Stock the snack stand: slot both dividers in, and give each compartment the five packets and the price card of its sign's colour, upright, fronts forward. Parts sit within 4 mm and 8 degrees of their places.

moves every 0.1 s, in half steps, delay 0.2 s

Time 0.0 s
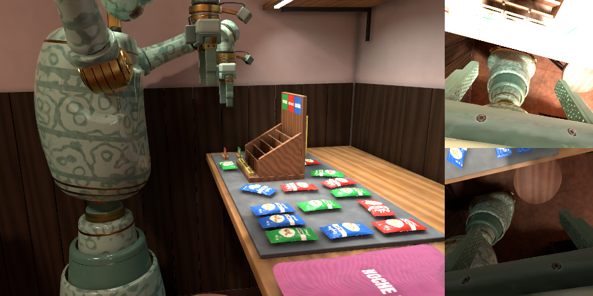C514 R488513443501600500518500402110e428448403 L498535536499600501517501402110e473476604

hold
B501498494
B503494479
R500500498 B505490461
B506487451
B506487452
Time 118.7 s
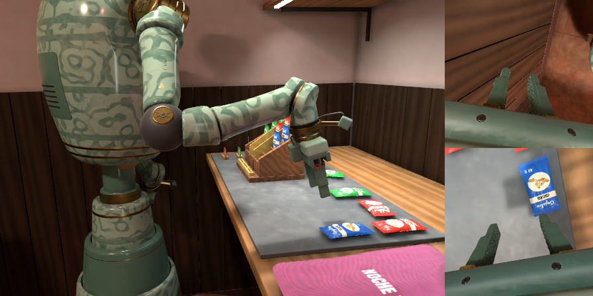C514 R551576432526597505512502401058e467532413 L417640582475580555496555417026e378550572

R500516484
R499506496
hold
hold
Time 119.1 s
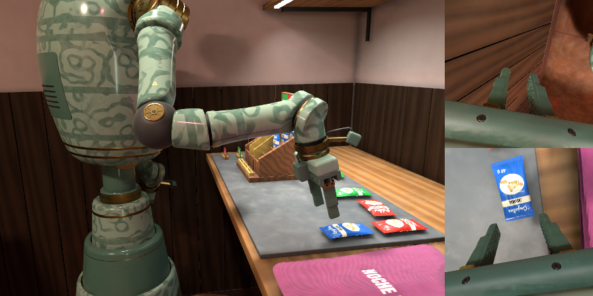C514 R551581422526597506520500402058e465531412 L417640582475580554496555417026e378550572

hold
hold
R500498502
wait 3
R502512500500500500517
R502530500
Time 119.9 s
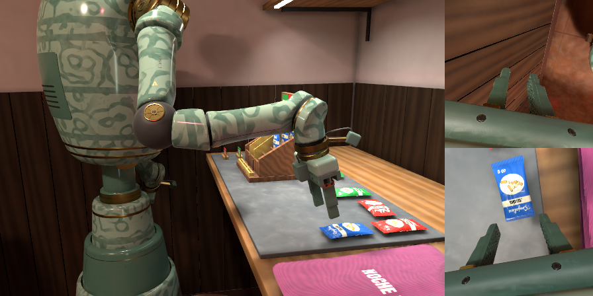C514 R551581422526596505520500402058e465531412 L417640582475580555496555417026e379550572

R502550502500498500500
R500562502
R500554500
R500540500
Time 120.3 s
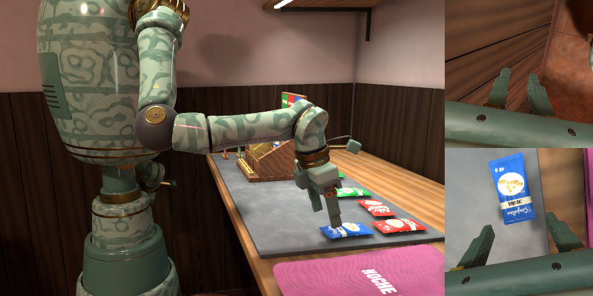C514 R552587422525597506520500402075e465533414 L417640582475580554496555417026e379550572

R500520500
hold
hold
hold
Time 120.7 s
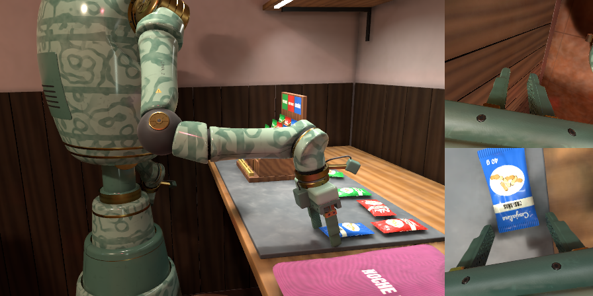C514 R552596422526597506521500402075e465535417 L417640582475580554496555417026e378550572

hold
hold
hold
R500498498
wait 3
R500500500500500500477
hold
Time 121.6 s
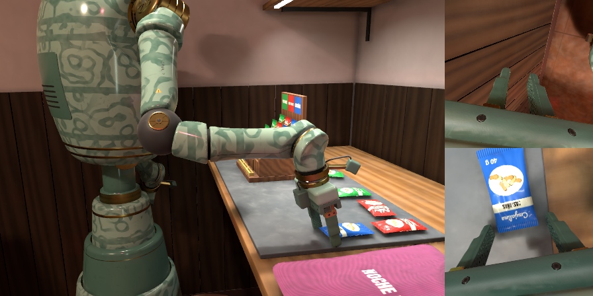C514 R552596422526596506521500402075e465535416 L417640582475580555496555417026e378550572

hold
hold
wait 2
R499488504496492499500
R497476510493484495500e490498497
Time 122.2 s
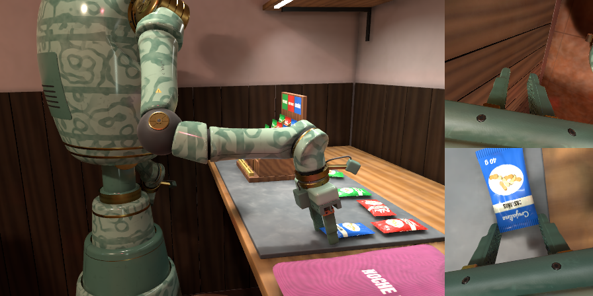C514 R552596422526597506521500402054e465535416 L417640582475580554496555417026e379550572

R495462527485470490500
R490452548474458485500
R485442573461446483500
R482440591451438482500
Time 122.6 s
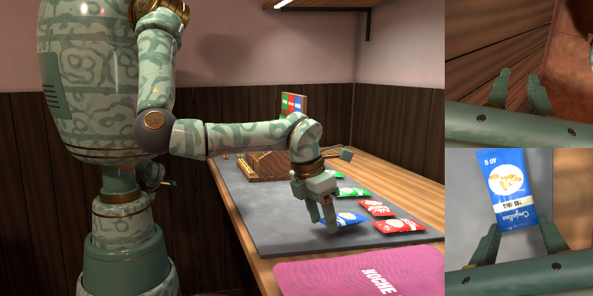C514 R551590426530595502535491407054e463534416 L417640582475580555496555417026e379550572

R479440604446434485500
R476440610442432487500
R474442610442432491500e539514519
R474442610443432495500
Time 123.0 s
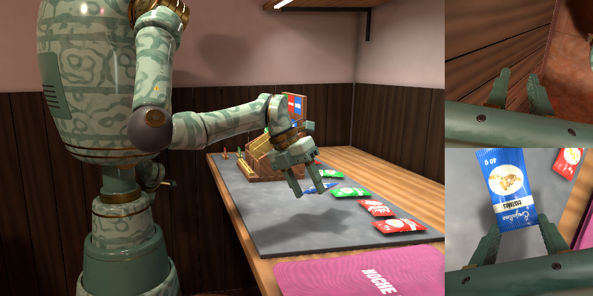C514 R547578445544589485568457441054e461533414 L417640582475580555496555417026e379550572

R472442611445432497500
R472438613443428495500
R472440613445428495500
R471440617447426495500
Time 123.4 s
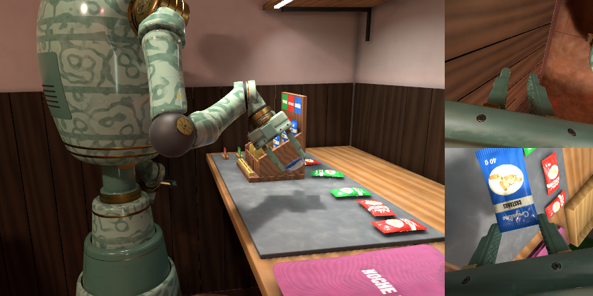C514 R541565468557578475581441500054e470537420 L417640582475580555496555417026e379550572

R471444619450426490500
R471444621450424484500
R472448623451426478500
R474452624452430474500
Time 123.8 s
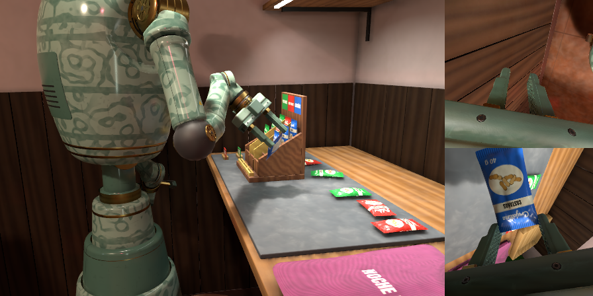C514 R535553492574565482560449561054e480543434 L417640582475580555496555417026e379550572

R476456622451434466500
R478462612451440462500e565486566
R486472591455452464500e551484554
R491484570460464469500
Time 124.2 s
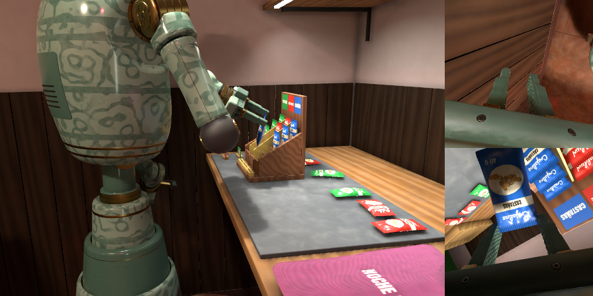C514 R530544514588548499519467592054e494542448 L417640582475580555496555417026e379550572

R498496545469476478500
R501502524478486485500
R503502510489494493500
hold
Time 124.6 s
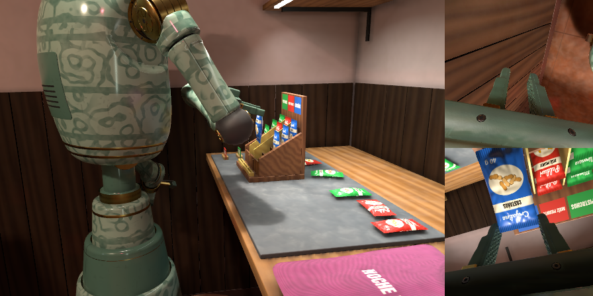C514 R528540529595528513487497599054e503539457 L417640582475580554496555417026e379550572

hold
hold
R510512501
R521524503
R531534506
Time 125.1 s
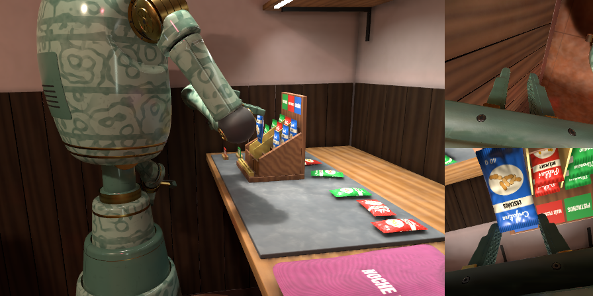C514 R528540530595527514486500599054e504539458 L417640582475580554496555417026e379550572

R533542508498500500500
R527546505
R514550502
R504550499
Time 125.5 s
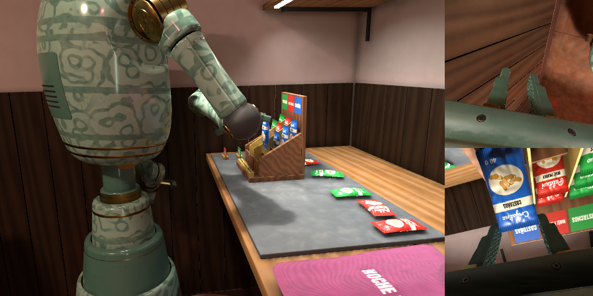C514 R534547531595527513486500599054e508536457 L417640582475580554496555417026e379550572

R500550500
R498544500e501500504
R498536500
R498520500
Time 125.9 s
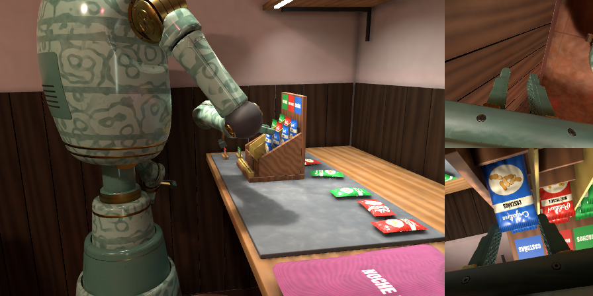C514 R536557531595527513486501599054e508536457 L417640582475580554496555417026e379550572

hold
hold
hold
R500500500500500500503
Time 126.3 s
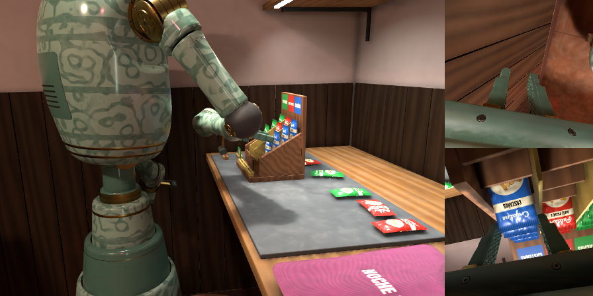C514 R536562531595527513486500599054e508536457 L417640582475580555496555417026e379550572

hold
hold
hold
hold
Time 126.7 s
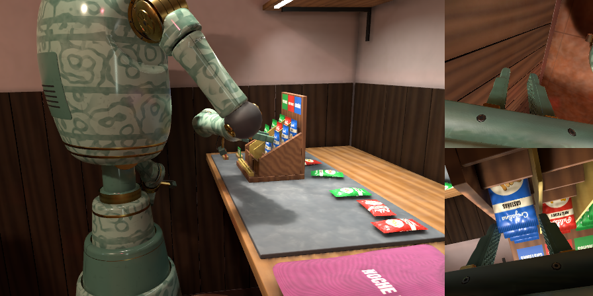C514 R536562531595527513486500599057e508536457 L417640582475580554496555417026e379550572

hold
R488488498
R473478493
R464466489498500502500
R467458478495504507500
R496454452488510516500
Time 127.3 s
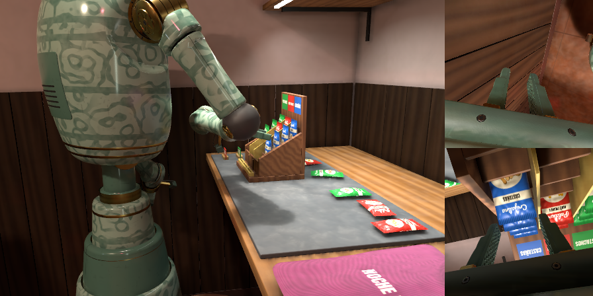C514 R532559531595527513486501599057e507537457 L417640582475580554496555417026e379550572

R531458427483514524500
R569476410484516534500e521470433
R591500409491514541500
R602528418502512548500
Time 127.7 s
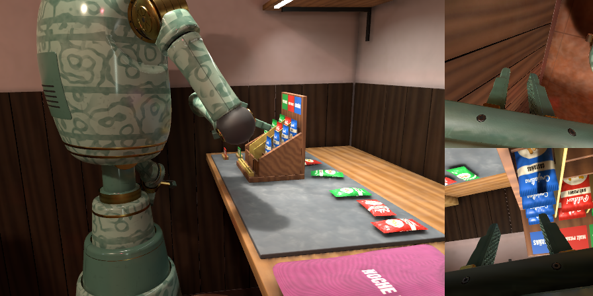C514 R534551520591541504492508599057e504538450 L417640582475580554496555417026e379550572

R603548428511510551500
R603558438512506549500
R603564440510502545500
R601564442507498541500
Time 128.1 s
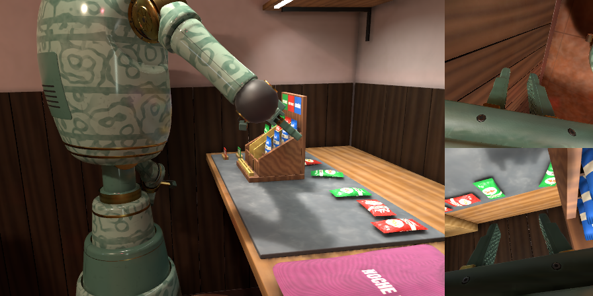C514 R555558503572569499498504600057e514522434 L417640582475580555496555417026e379550572

R599566441503494538500
R595566443500490534500
R582564449498490531500
R556552462497492525500
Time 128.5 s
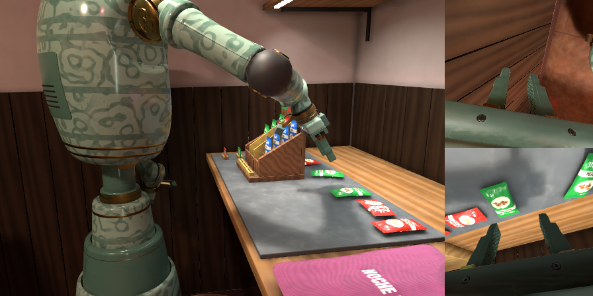C514 R576571491549587503496499600057e520508425 L417640582475580554496555417026e379550572

R530538480496494517500
R509522491497496508500
hold
R498502500
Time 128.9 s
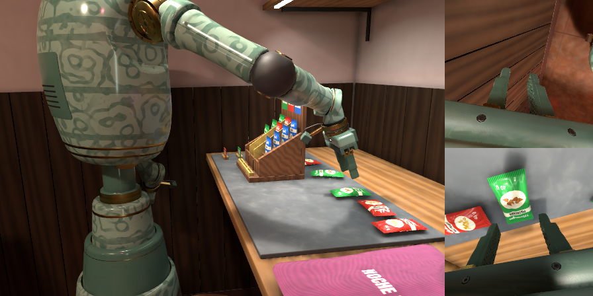C514 R587580484535594504492499600057e522508429 L417640582475580554496555417026e379550572

hold
R500502500500500500517
R500512498
R500528498498500500500
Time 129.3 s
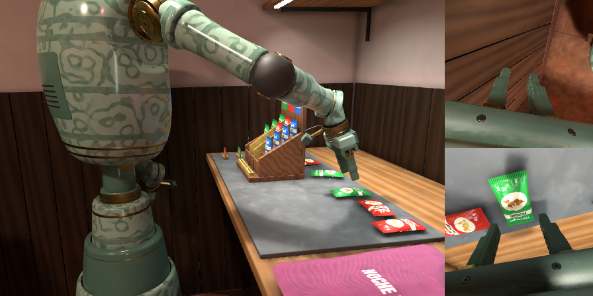C514 R586581484534594503491499600059e522509430 L417640582475580554496555417026e379550572

R502548498
R502560500
R500554500
R500538500
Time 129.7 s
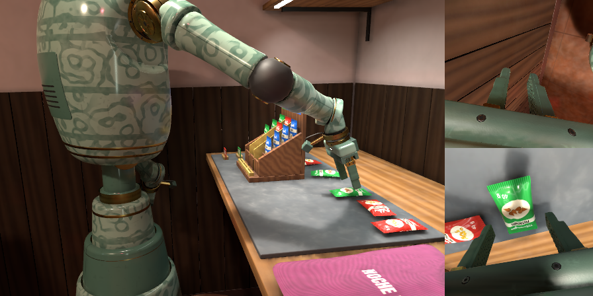C514 R587587484534594503491500600074e522512432 L417640582475580554496555417026e379550572

R498518500
hold
hold
R500500500
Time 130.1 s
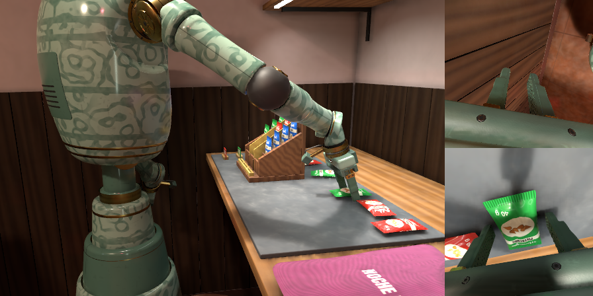C514 R587595484534594503491500600074e521516435 L417640582475580554496555417026e379550572

R500500500500502500478
hold
hold
hold
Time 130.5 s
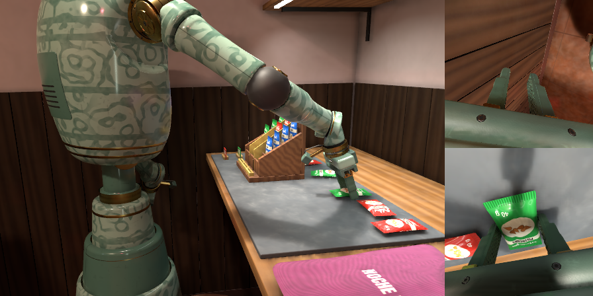C514 R587595484534594502492501600053e520516435 L417640582475580554496555417026e379550572

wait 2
R494486501
R482470504500498500500
R453456508
R421452514500496502500
R396454520498496502500
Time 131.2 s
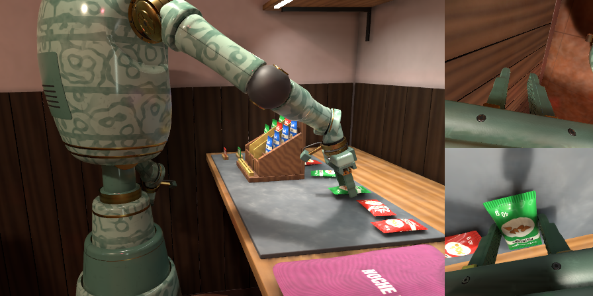C514 R585593484534594502492501600054e521514434 L417640582475580554496555417026e379550572

R378462526498496502500
R373472529500496502500
R373484529502496502500
R376506526502496500500
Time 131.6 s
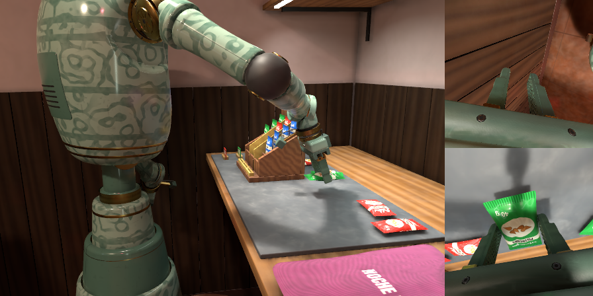C514 R566583488534594503489501599054e519509424 L417640582475580555496555417026e379550572

R386530523e470544502
R419548517500498500500
R455554510
R480550505
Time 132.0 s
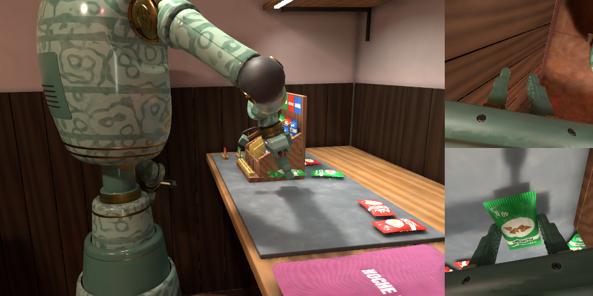C514 R541584494534594505486500599054e515512422 L417640582475580554496555417026e379550572

R492538501
R498520500
hold
hold
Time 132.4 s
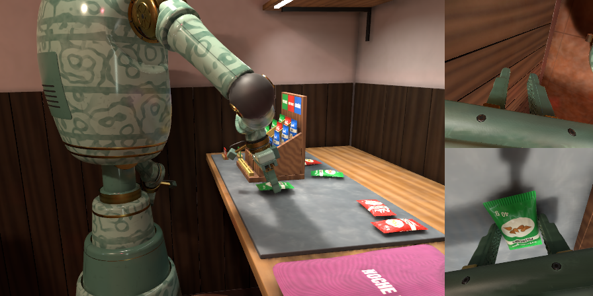C514 R535594495534594505486500599054e511519425 L417640582475580554496555417026e379550572

hold
R500498500502500500516
hold
hold
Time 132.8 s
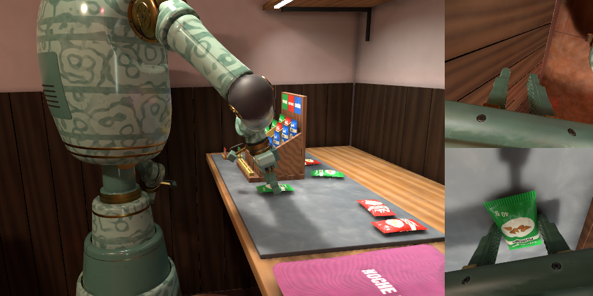C514 R535595495534594505486500599056e510519425 L417640582475580554496555417026e379550572

hold
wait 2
R506498501499500506500
R514496502496498515500
R529496504493498527500
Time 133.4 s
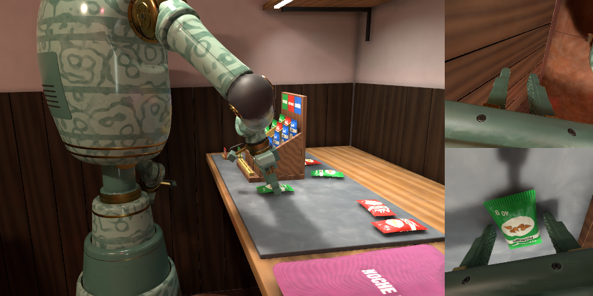C514 R534595495533594505486499599070e510519424 L417640582475580554496555417026e379550572

R541498505493498537500
R545500508494500543500
R543504508494500543500
R531506508496500533500
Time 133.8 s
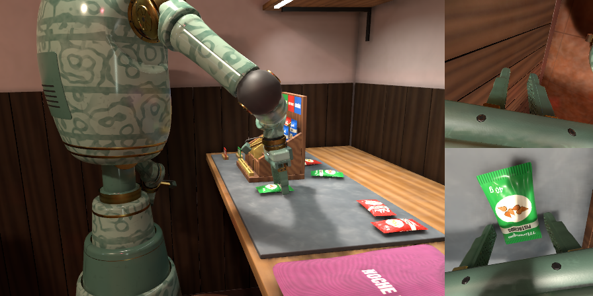C514 R541595496513599501485501599070e515517428 L417640582475580554496555417026e379550572

R519506504497498521500
R506504501
R500500500500500502500
hold
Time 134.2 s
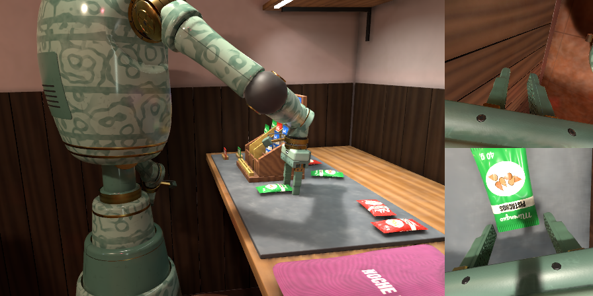C514 R547596497493600499485500599070e519518437 L417640582475580554496555417026e379550572

hold
R500500500500500500482
hold
hold
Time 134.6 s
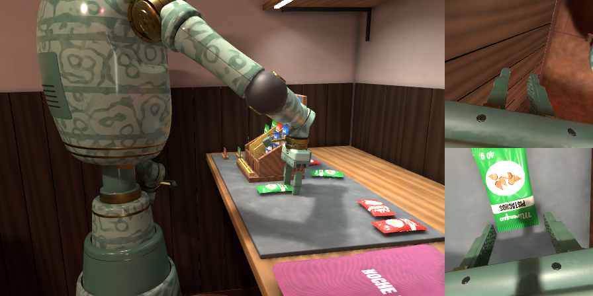C514 R547596497492600499484500599070e519518437 L417640582475580554496555417026e379550572

hold
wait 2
R498484502499500496500
R496464503501500490500
R489432509503498479500
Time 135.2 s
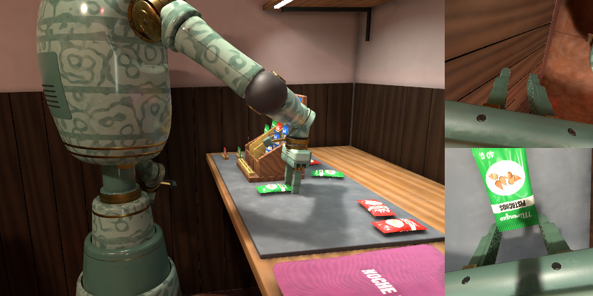C514 R547596497492600498484500599054e520518437 L417640582475580554496555417026e379550572

R478406515506498469500
R467388528508496457500
R459382540511496448500
R455386556515498444500
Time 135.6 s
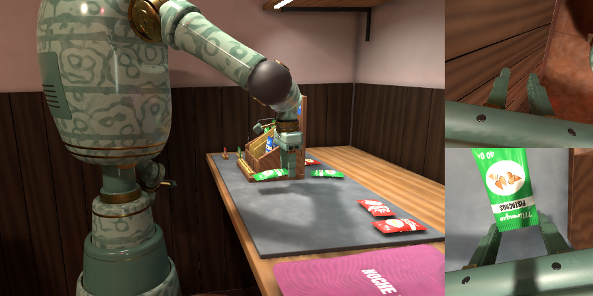C514 R544581500510600501483500599054e521513432 L417640582475580555496555417026e379550572

R453392571516498439500e498542545
R456414593518500439500e485580587
R458432612520502439500
R464446626518504439500
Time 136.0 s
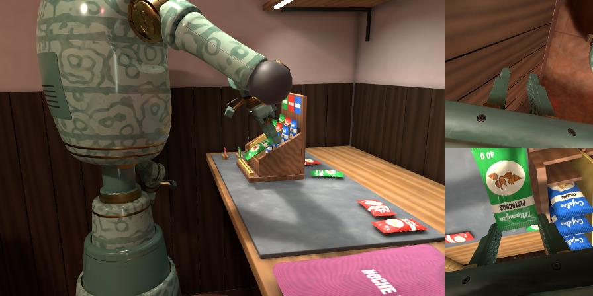C514 R535558512549587512480498598054e521513433 L417640582475580555496555417026e379550572

R467454631514504440500
R469456635510506438500
R473456633508508438500
R477460620506508439500e450516628
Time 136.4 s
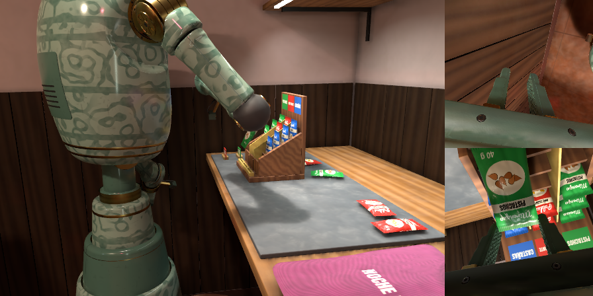C514 R529549534577562518481495598054e513532459 L417640582475580554496555417026e379550572

R483466597503506445500e457504600
R489478566502504455500
R497490537502500469500
R500498516502500484500
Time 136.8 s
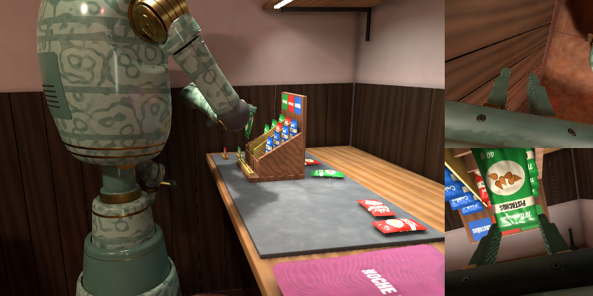C514 R524540560597520514486499599054e503536486 L417640582475580554496555417026e379550572

hold
hold
R500500500500498500500
hold
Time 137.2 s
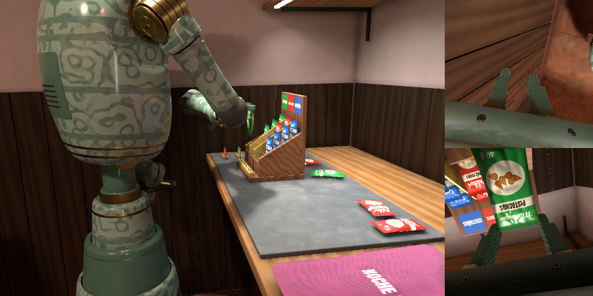C514 R524540563599510514486499599054e502535491 L417640582475580554496555417026e379550572

R500500500
R502502500
R510510503498500500500
R521520503
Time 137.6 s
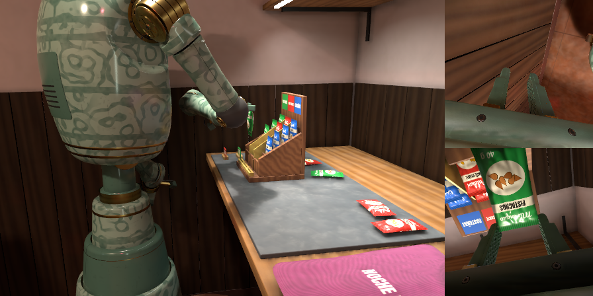C514 R524540563598510515485499599054e502535491 L417640582475580554496555417026e379550572

R533532506496500499500
R537540507496500499500
R529546506
R517548504
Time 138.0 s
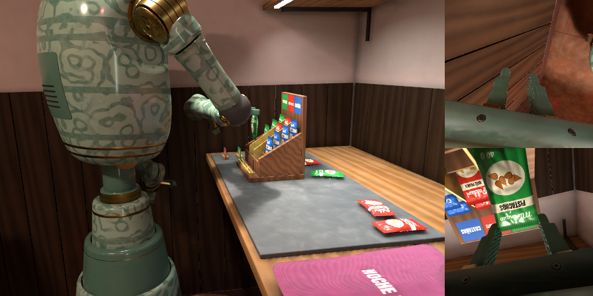C514 R528544564598510514485501599054e504533491 L417640582475580554496555417026e379550572

R504550501498500500500
R500548500
R498544500
R498536500
